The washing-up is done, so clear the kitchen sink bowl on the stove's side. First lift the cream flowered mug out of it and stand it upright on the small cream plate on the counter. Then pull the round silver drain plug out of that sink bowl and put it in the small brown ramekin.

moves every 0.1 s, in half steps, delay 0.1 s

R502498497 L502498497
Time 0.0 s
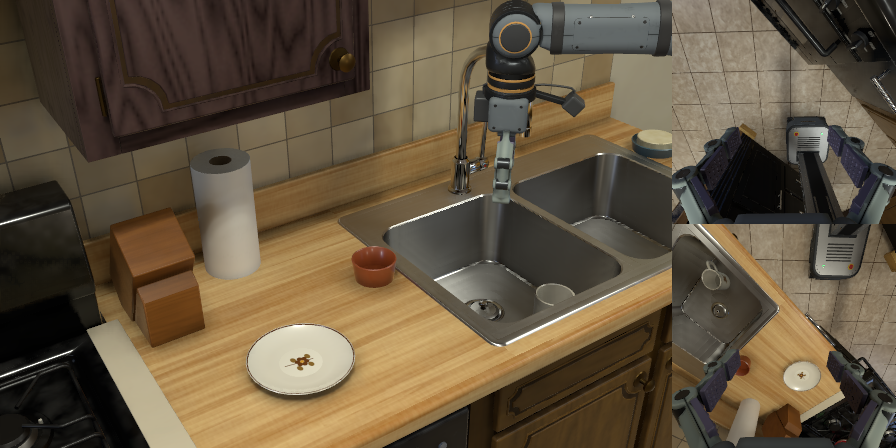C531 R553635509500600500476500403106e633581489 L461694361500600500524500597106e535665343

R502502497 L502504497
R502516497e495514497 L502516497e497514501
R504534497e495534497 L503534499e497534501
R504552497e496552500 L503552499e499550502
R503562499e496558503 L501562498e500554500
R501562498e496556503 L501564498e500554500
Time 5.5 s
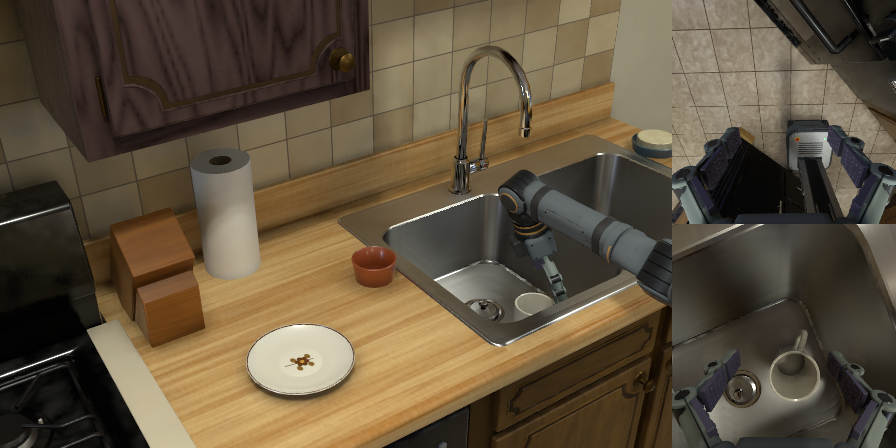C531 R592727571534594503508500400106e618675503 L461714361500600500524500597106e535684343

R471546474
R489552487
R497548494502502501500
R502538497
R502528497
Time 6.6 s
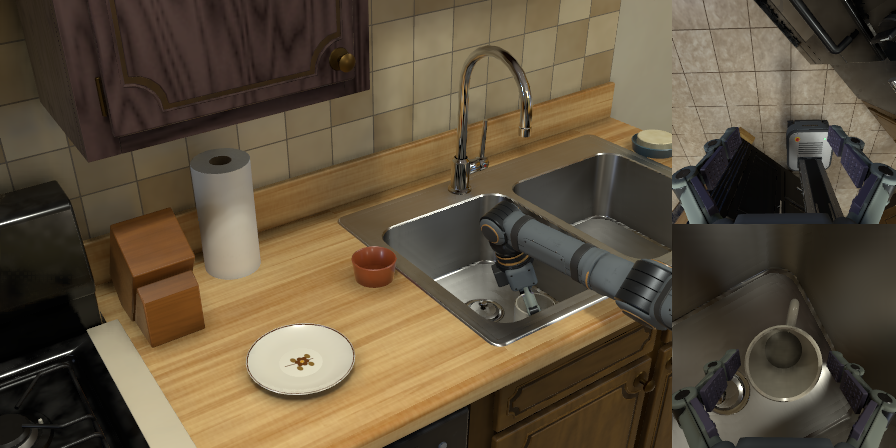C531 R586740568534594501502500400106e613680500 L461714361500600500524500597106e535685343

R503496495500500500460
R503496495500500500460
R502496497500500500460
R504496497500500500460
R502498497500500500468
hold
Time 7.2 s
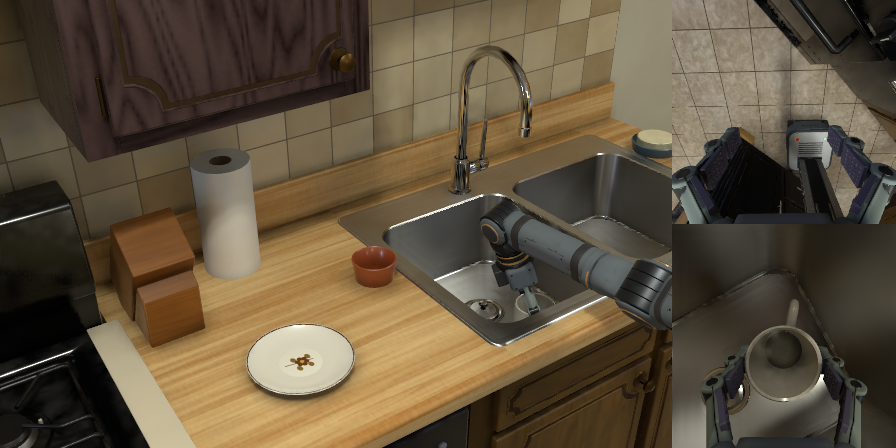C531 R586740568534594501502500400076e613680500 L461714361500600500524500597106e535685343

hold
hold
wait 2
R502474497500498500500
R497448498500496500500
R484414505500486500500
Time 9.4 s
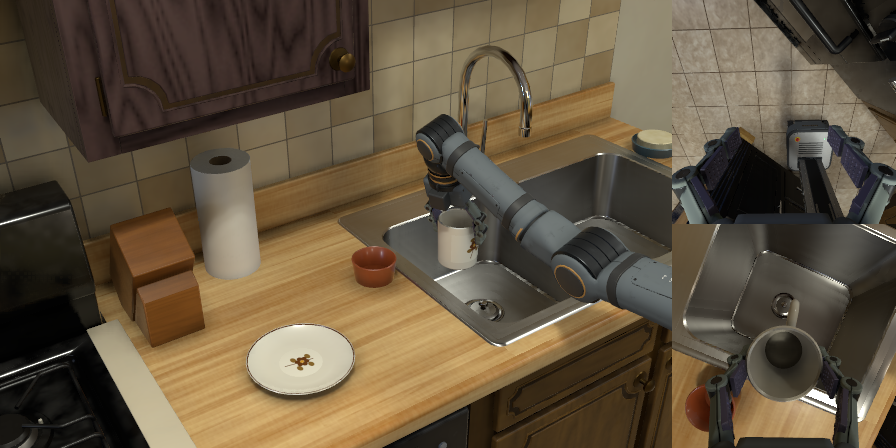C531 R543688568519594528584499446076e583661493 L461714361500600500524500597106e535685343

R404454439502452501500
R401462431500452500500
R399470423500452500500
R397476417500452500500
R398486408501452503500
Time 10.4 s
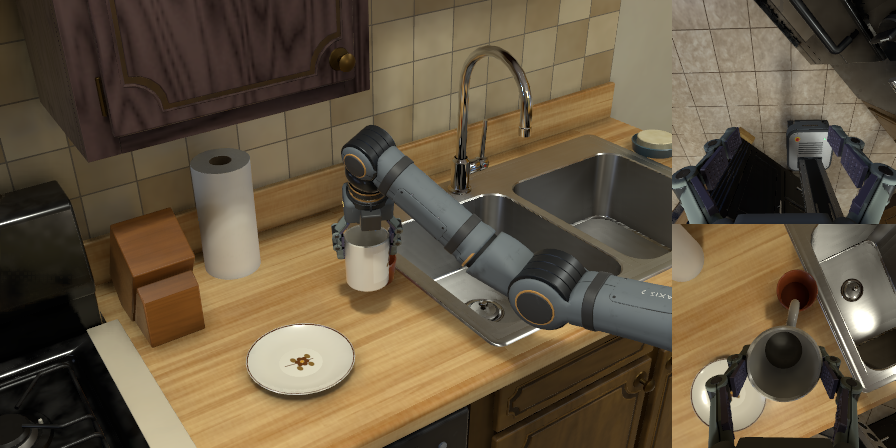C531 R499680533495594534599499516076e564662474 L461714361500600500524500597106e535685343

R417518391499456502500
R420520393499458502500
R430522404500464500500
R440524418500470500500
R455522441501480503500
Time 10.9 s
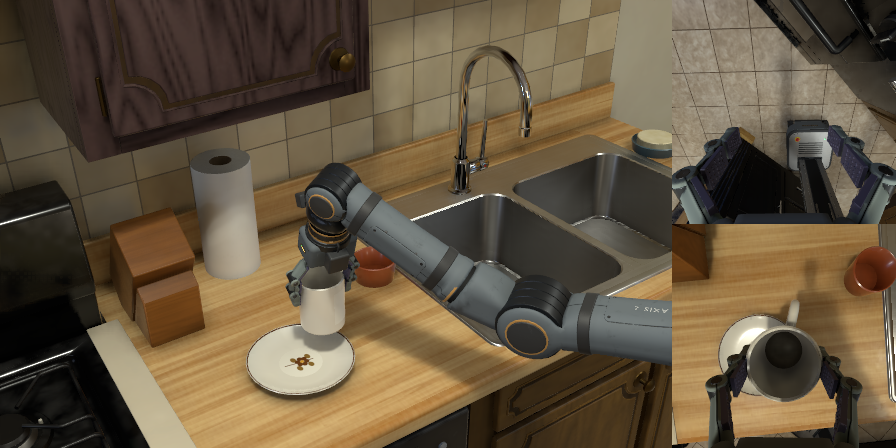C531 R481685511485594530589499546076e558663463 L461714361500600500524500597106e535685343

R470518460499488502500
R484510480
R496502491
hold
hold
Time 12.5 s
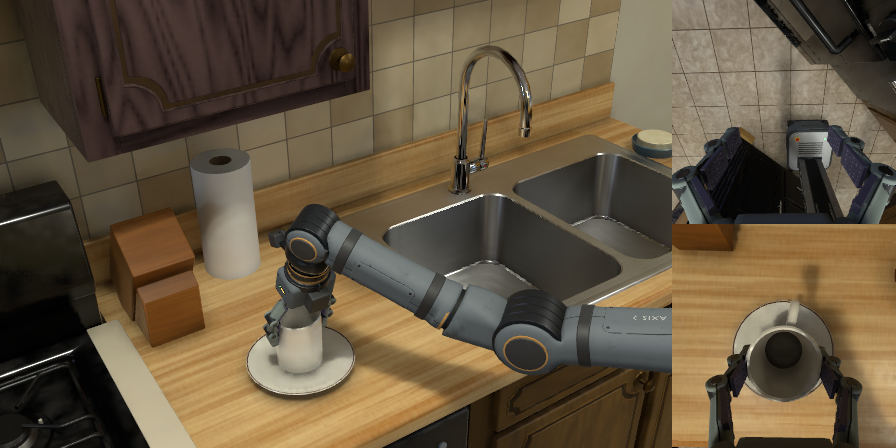C531 R474696505482594529585500552076e558666461 L461714361500600500524500597106e535685343

hold
hold
R504500497500500500526
hold
hold
R504500497
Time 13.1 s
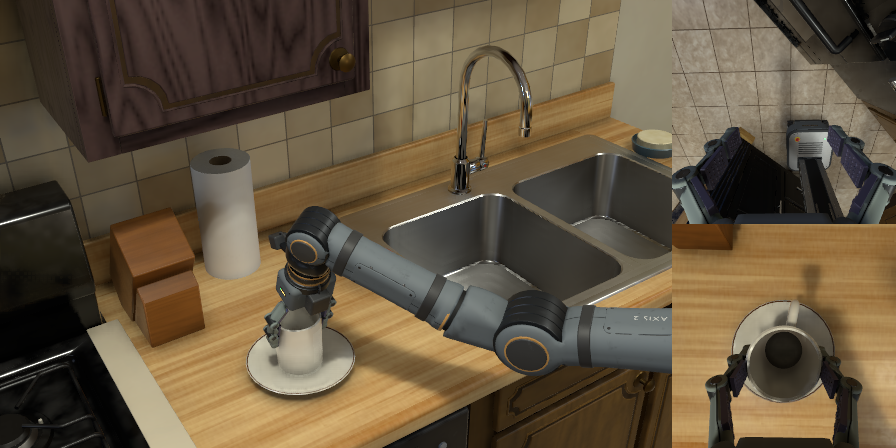C531 R474696505482594529585500552081e557666461 L461714361500600500524500597106e535685343

hold
hold
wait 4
R504498500
R506498501
hold
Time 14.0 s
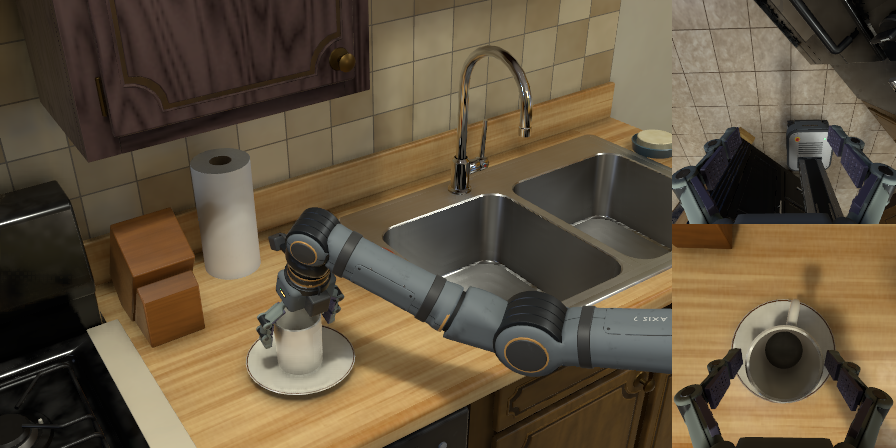C531 R474697505482594529585500552102e558666461 L461714361500600500524500597106e535685343

hold
hold
R506474494
R511450492
R526420503500502500500
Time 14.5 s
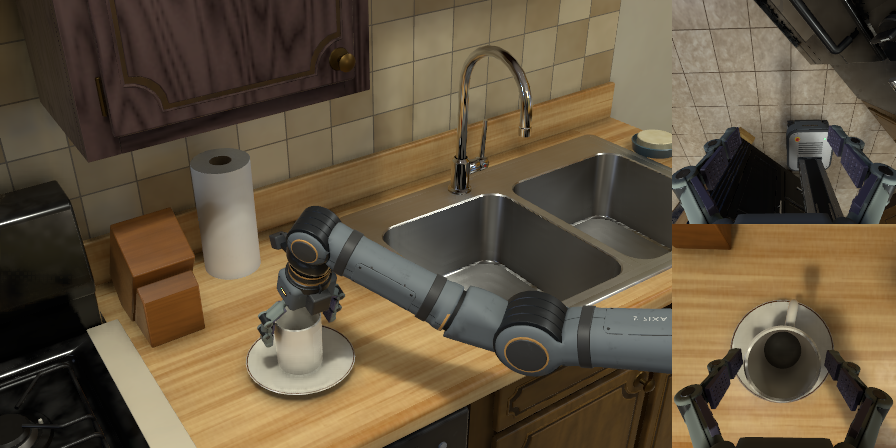C531 R474693505482594529585500552102e557665461 L461714361500600500524500597106e535685343

R543412522500504500500
R565432555500506500500
R583464581498508499500
R593498600498508499500
R594514606498510499500
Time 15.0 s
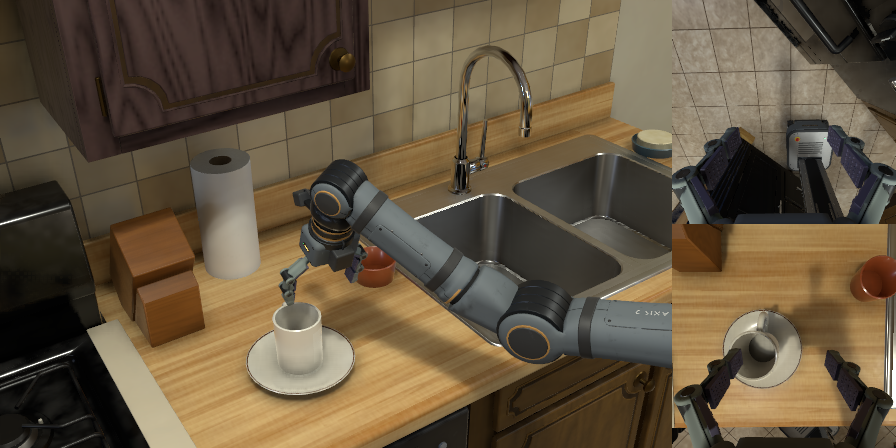C531 R487681517483594530587501549102e562667469 L461714361500600500524500597106e535685343

R595522604501510498500
R596522599501510498460
R597524598503508499460
R598524596502508501460
R598526594503508502500
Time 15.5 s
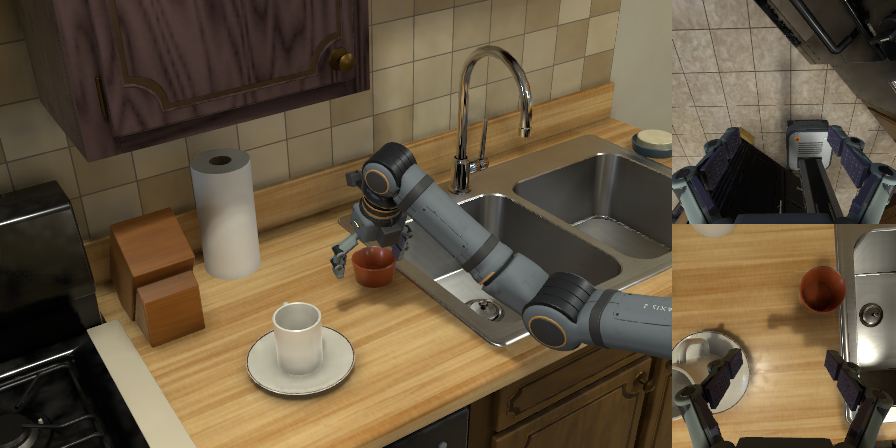C531 R508687539485594531590500543097e576674484 L461714361500600500524500597106e535685343

R599526592503510502460
R600528591504508500460
R600528591504508500468
R600532588504508500500
R600536588505508503500
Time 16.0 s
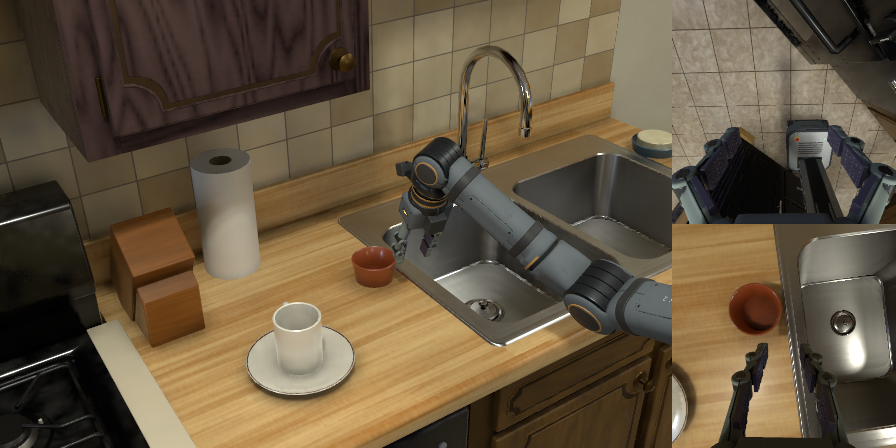C531 R529694560486593535593500537040e595676496 L461714361500600500524500597106e535685343

R599546585505508503500
R596552582505508503500
R592562577506508501500
R588572572506508501500
R582582567506506501500
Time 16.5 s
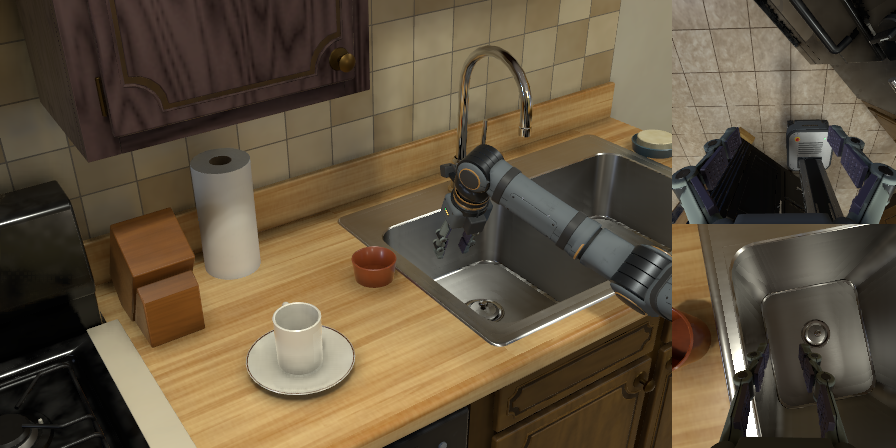C531 R549707579487591539595500532040e614675502 L461714361500600500524500597106e535685343

R579592560506506501500
R572600552508504502500
R563606542508504502500
R550600530
R536592518505502503500
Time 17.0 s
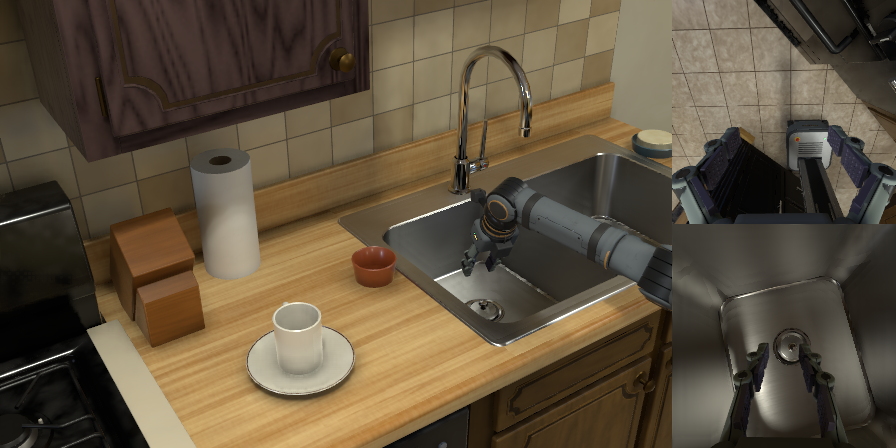C531 R564729591487589543596500528040e622677502 L461714361500600500524500597106e535684343

R521572507
R511554501
R504530497
hold
hold
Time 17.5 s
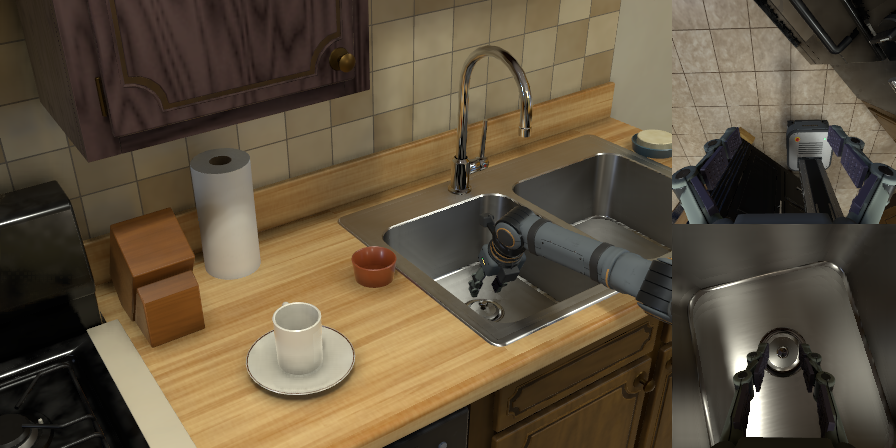C531 R566740593487588545596500528040e621680501 L461714361500600500524500597106e535685343

hold
hold
hold
R500496496
R498494495
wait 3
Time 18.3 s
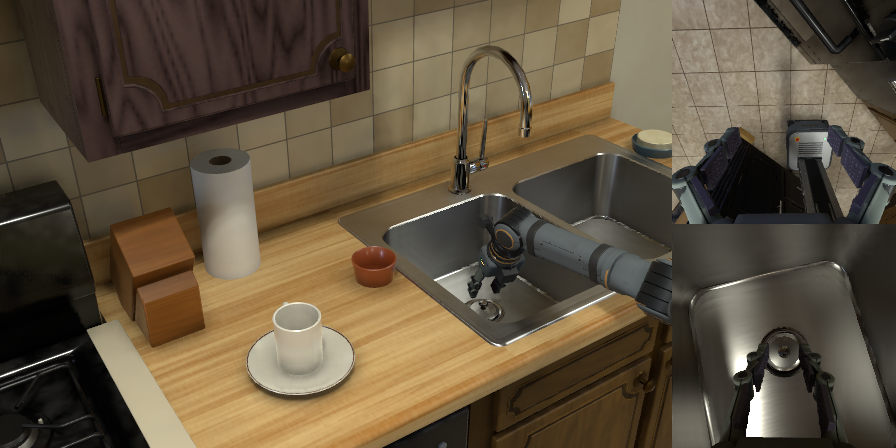C531 R566740592487588545596500528040e621681501 L461714361500600500524500597106e535685343

R504512497
R505528498
R505538498
R504536497
R502528497
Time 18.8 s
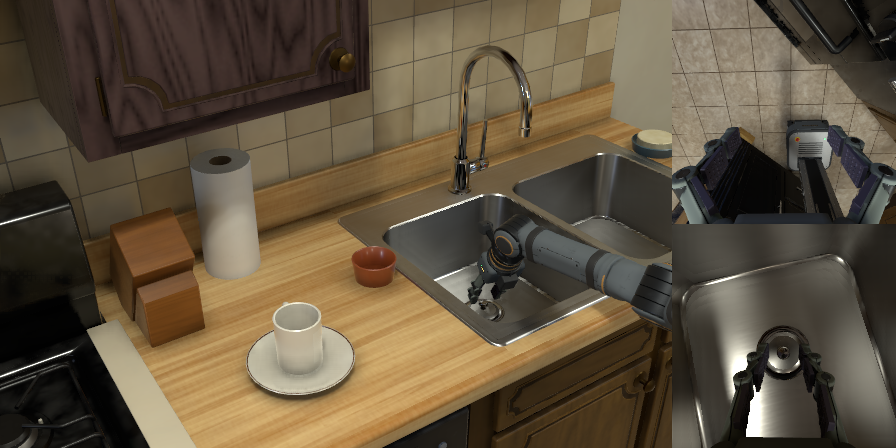C531 R566746593487588545596500528040e618682499 L461714361500600500524500597106e535685343

R503518495
R503510495
hold
hold
hold
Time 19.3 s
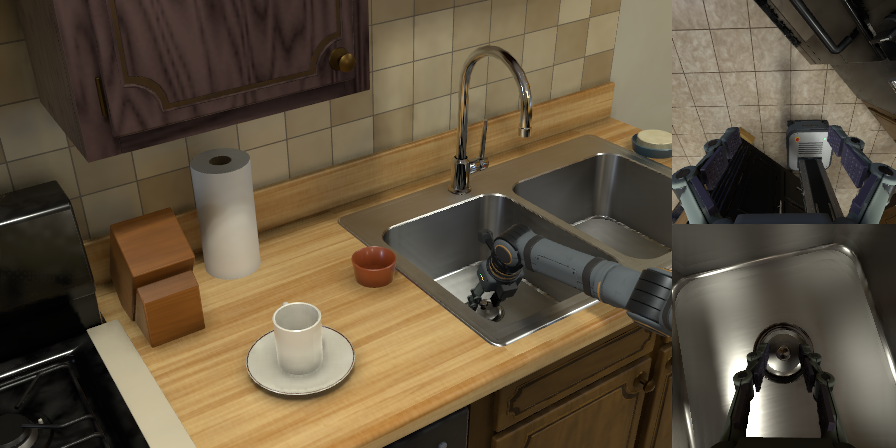C531 R566749592487588545596500528040e617683499 L461714361500600500524500597106e535685343

R502494497500498500460
hold
hold
R502496497
hold
hold
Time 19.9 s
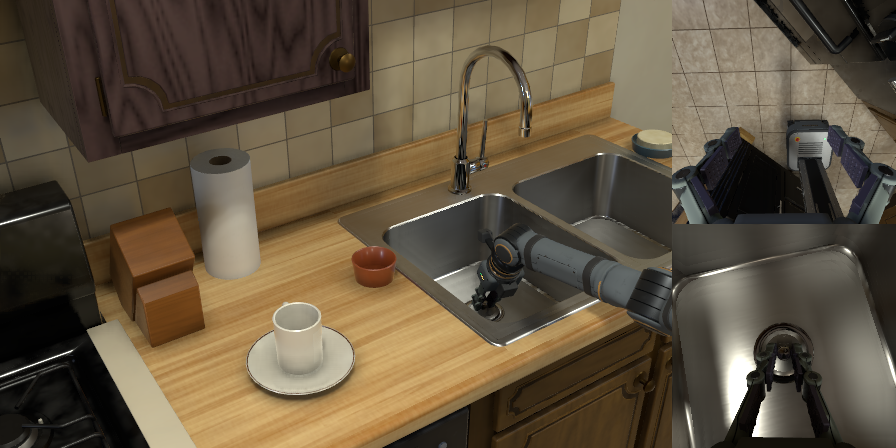C531 R566749592486588545596500529019e617683499 L461714361500600500524500597106e535685343

hold
hold
R502484497
R502470497
R499446497
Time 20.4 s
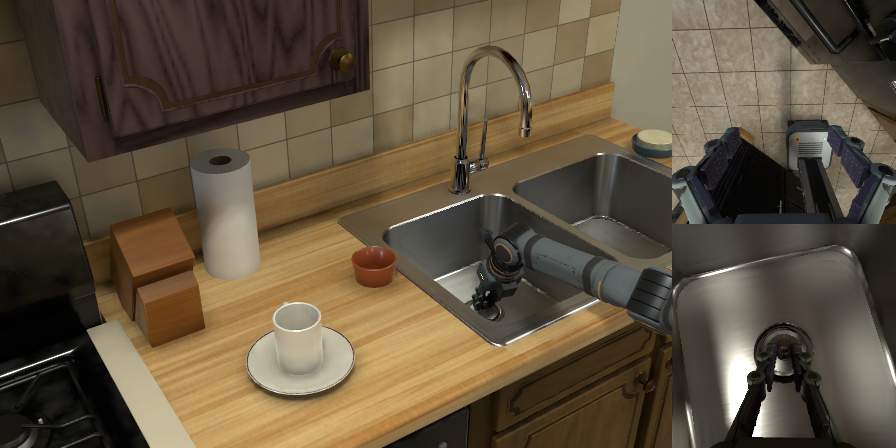C531 R566747592486588545596500529019e618683499 L461714361500600500524500597106e535685343

R494428494
R478406490500498500500
R463396484
R447388480500494500500
R438388476500494500500
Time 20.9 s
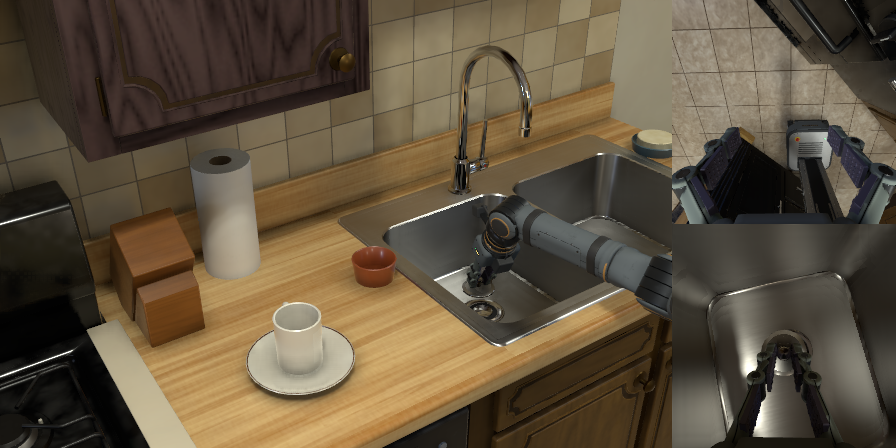C531 R560729591486588545595500530019e620678502 L461714361500600500524500597106e535685343

R432390473500492500500
R430392470500492500500
R427394466500492500500
R427396463502492501500
R422402459502492501500
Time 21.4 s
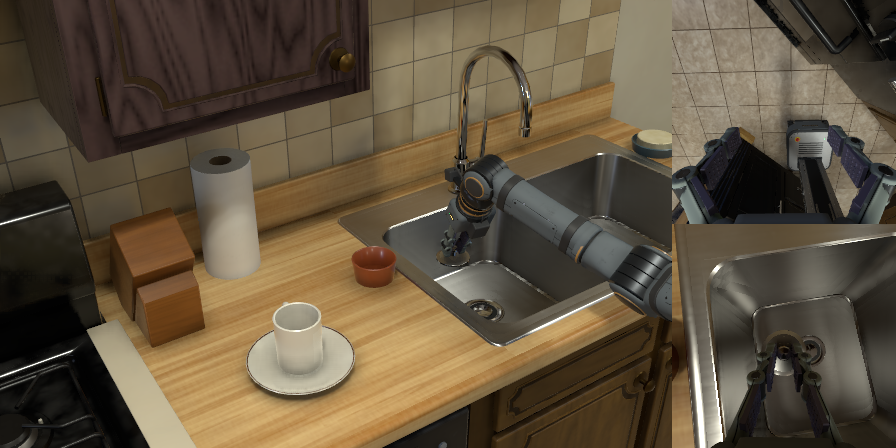C531 R544706585483589543593500536019e607674501 L461714361500600500524500597106e535685343

R420408455502490501500
R411418450502490501500
R404430446502488501500
R400448441502486501500
R400466441502484501500
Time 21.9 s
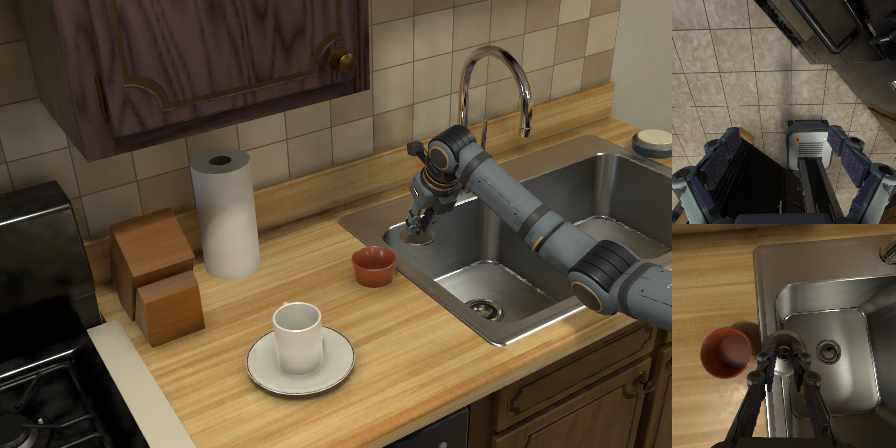C531 R525689574479588542590500543019e589669496 L461714361500600500524500597106e535685343

R409486446500484500500
R422502456500486500500
R442512468500490500500
R463516477500494500500
R483510486
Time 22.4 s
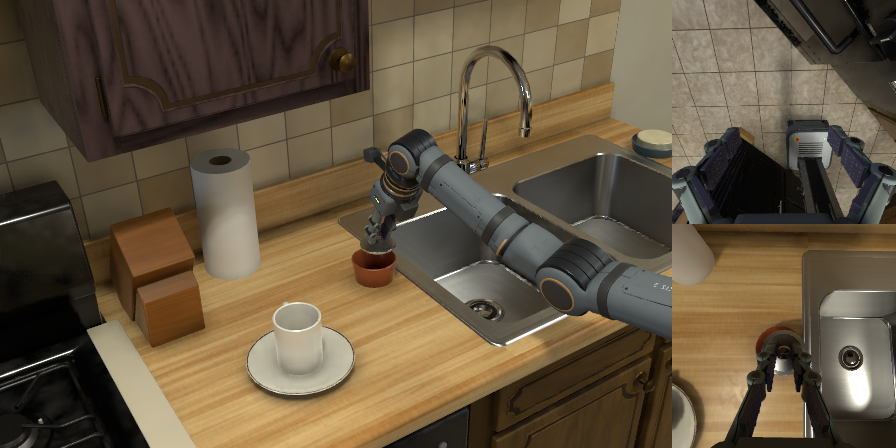C531 R508689566476588540586500552019e578664489 L461714361500600500524500597106e535685343

hold
R500498496
hold
hold
R504514500
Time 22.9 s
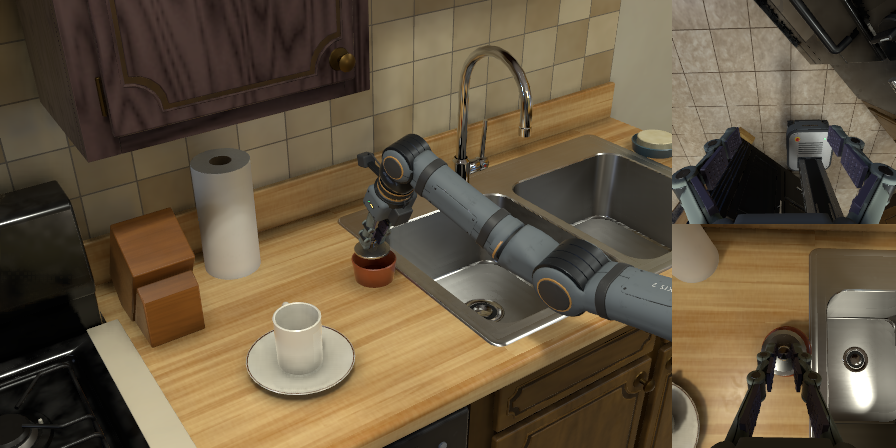C531 R507690565476589540585500552019e577664489 L461714361500600500524500597106e535685343

R507532504
R509546505
R505544503502500501500
R505534498
R505524496
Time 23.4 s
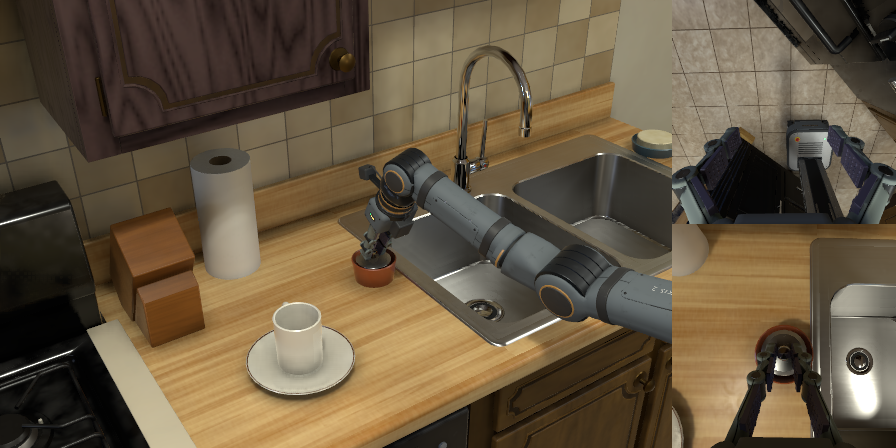C531 R507699567476588540585500552019e579667489 L461714361500600500524500597106e535685343

R503512495
hold
hold
hold
R502500497500500500514
hold
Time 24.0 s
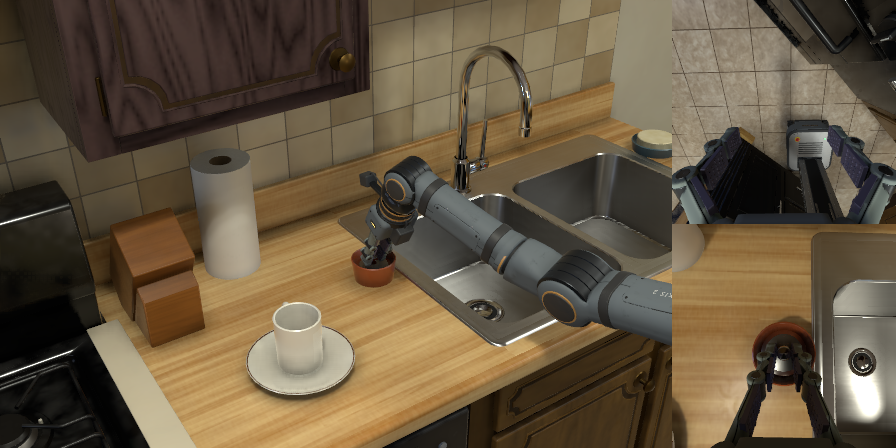C531 R507701567476588540585500552019e580669489 L461714361500600500524500597106e535685343

hold
hold
hold
hold
R504492497
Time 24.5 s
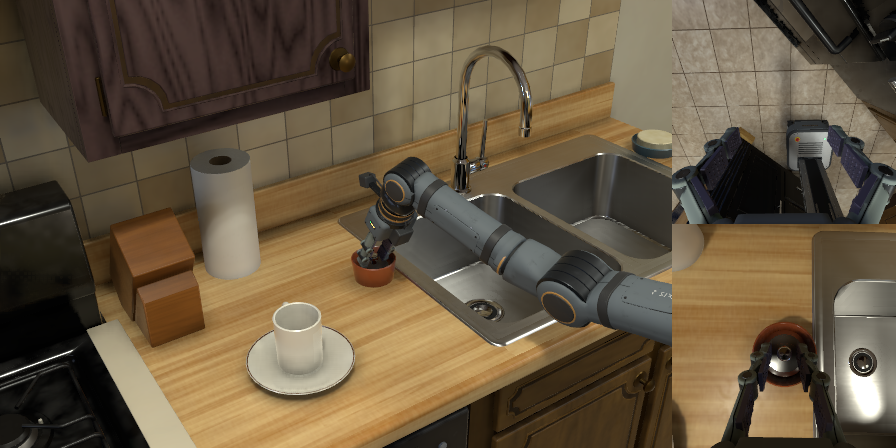C531 R507701567476588540585500552033e580669489 L461714361500600500524500597106e535685343

R504476497
R505456496
R510426487
R516406475502500501537
R527398460503502502500
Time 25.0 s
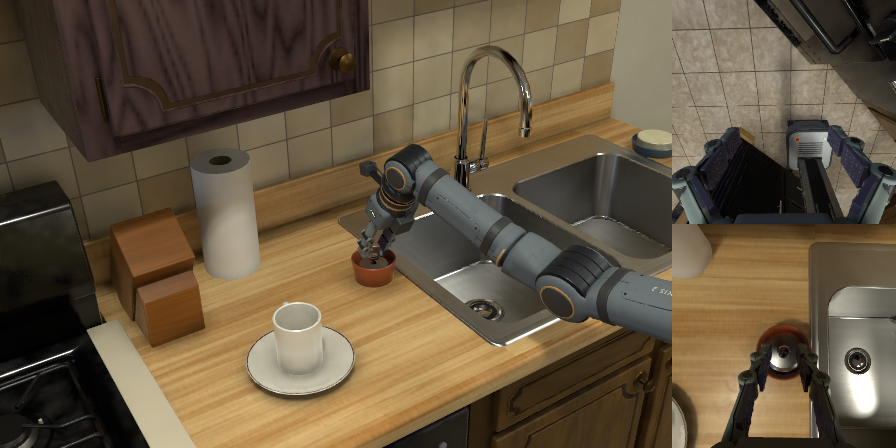C531 R508691565475588541585500552033e579667490 L461714361500600500524500597106e535685343

R538406445503504502500
R541426438503504502500
R539444442503504502500
R534462452
R525474464502502501500
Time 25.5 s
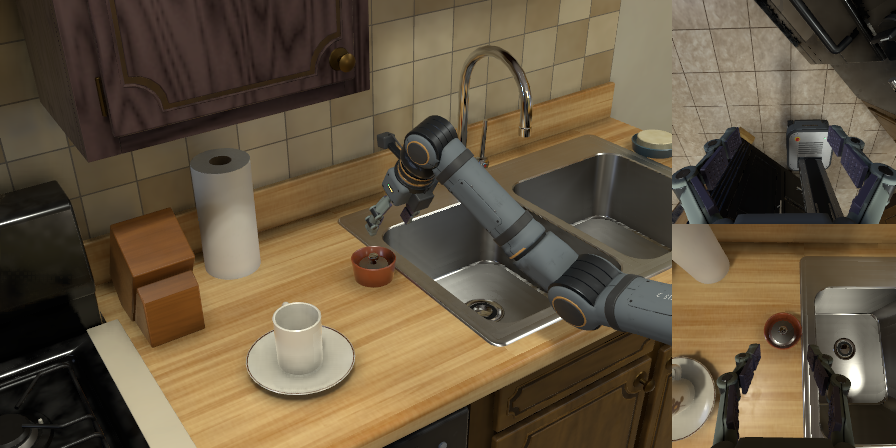C531 R516675554474586545587500550070e586673492 L461714361500600500524500597106e535685343

R514484478
R509492489
hold
hold
R502498497
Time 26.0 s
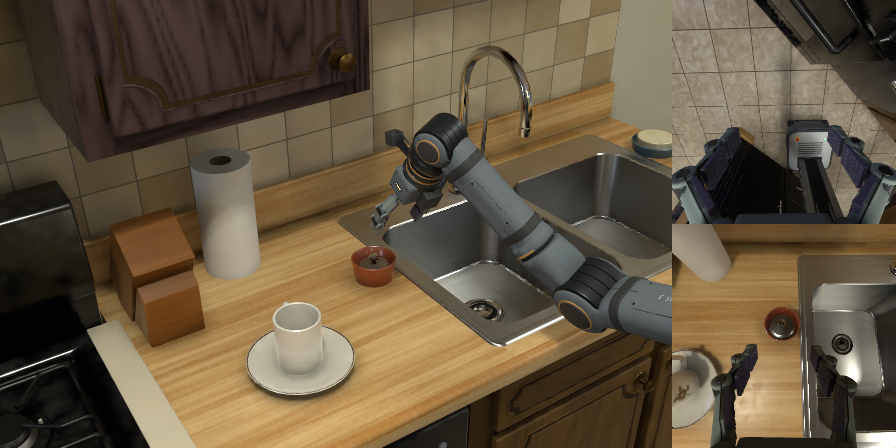C531 R517673552474586545587500550070e587674492 L461714361500600500524500597106e535685343

hold
hold
hold
hold
hold
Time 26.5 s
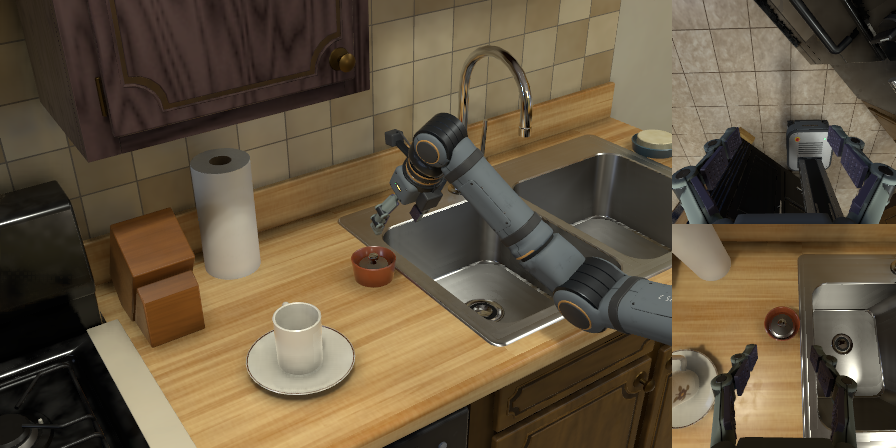C531 R517673552475586545587500550070e587674492 L461714361500600500524500597106e535685343

done
